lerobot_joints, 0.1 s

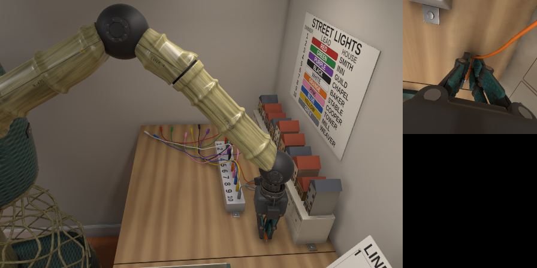R joints 122 3 -25 80 26 -47 75, 843 -478 20, 0 -2 -100, 94 -35 1, 10. Torso joints 559. Base. Camera 483 -939 718, 27 79 -55, 95 -32 1
{"j1.pos": 121.6, "j2.pos": 3.3, "j3.pos": -25.4, "j4.pos": 79.7, "j5.pos": 26.0, "j6.pos": -46.8, "j7.pos": 75.5, "grip.pos": 9, "t1.pos": 559.0, "forward.pos": 0.0, "left.pos": 0.0, "turn_left.pos": 0.0}

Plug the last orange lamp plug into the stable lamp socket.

{"j1.pos": 121.1, "j2.pos": 3.6, "j3.pos": -25.2, "j4.pos": 79.6, "j5.pos": 26.1, "j6.pos": -46.4, "j7.pos": 75.3, "grip.pos": 7, "t1.pos": 558.5, "forward.pos": 0.0, "left.pos": 0.0, "turn_left.pos": 0.0}
